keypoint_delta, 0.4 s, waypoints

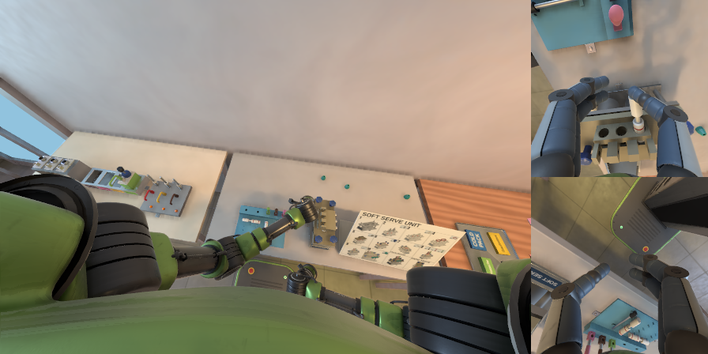R 169 946 24, 0 100 0, -82 1 -58, 26, tips 0 -22 145, 12 21 147, -12 21 146. L 191 893 305, -1 100 0, 40 0 92, 26, tips 0 21 145, 12 -23 146, -12 -23 147. Base. Camera 1022, 0 86 51, 100 0 0

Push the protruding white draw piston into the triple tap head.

R502500499499501501498500502t500499500i500500500m500501500 L520498496504500506499501496t500506502i500499499m500500500
